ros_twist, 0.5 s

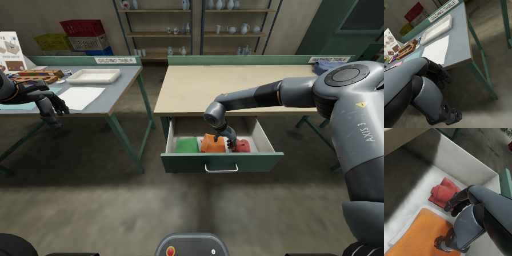R 565 -162 702, 10 16 -98, -7 -98 -17, 54, tips 17 12 124, 27 82 125, 6 82 125, -16 82 121. L 480 469 940, 0 1 -100, -90 -44 -1, 54, tips 17 -11 124, 27 -82 125, 6 -82 125, -16 -82 121. Base. Head 0 45. Camera 132 0 1236, 71 0 -71, 0 -100 0

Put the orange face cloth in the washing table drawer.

right_twist: {linear: {x: 0.001, y: -0.002, z: -0.016}, angular: {x: 0.00, y: 0.00, z: 0.00}}
right_gripper: {position: 0.038}
right_thumb: {thumb_x: 0.000, thumb_y: 0.018, thumb_z: -0.002}
right_index: {index_x: -0.001, index_y: -0.011, index_z: -0.001}
right_middle: {middle_x: 0.000, middle_y: -0.006, middle_z: -0.001}
right_ring: {ring_x: 0.000, ring_y: -0.007, ring_z: 0.000}
left_twist: {linear: {x: 0.000, y: 0.000, z: 0.000}, angular: {x: 0.00, y: 0.00, z: 0.00}}
left_gripper: {position: 0.054}
left_thumb: {thumb_x: 0.000, thumb_y: 0.000, thumb_z: 0.000}
left_index: {index_x: 0.000, index_y: 0.000, index_z: 0.000}
left_middle: {middle_x: 0.000, middle_y: 0.000, middle_z: 0.000}
left_ring: {ring_x: 0.000, ring_y: 0.000, ring_z: 0.000}
cmd_vel: {linear: {x: 0.000, y: 0.000}, angular: {z: 0.000}}
head: {pan: 0.00, tilt: 0.00}
